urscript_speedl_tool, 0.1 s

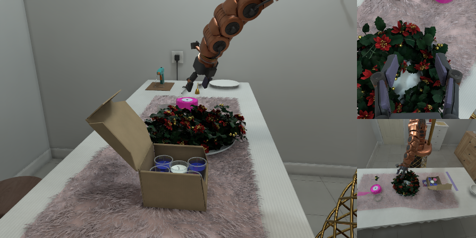R 70 260 1050, -22 84 50, 87 -6 49, 60. Camera 451, 0 35 94, 100 0 0

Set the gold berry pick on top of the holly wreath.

speedl(in_tool([0.086, 0.207, 0.086, -0.10, 0.05, 0.22]), a=5)
rq_move(95)
